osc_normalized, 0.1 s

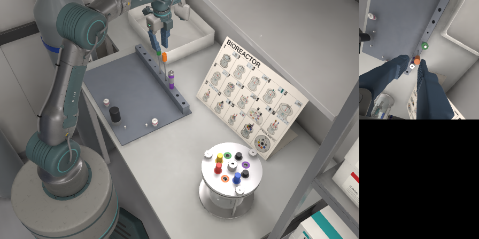R 634 5 251, -1 -1 -100, 97 -25 -1, 25. Base. Camera -247 -668 1223, 50 34 -80, 56 -83 0

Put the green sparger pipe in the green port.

[0.037, 0.055, -0.010, -0.001, 0.001, -0.011, 0.45, 0.000, 0.000, 0.000]
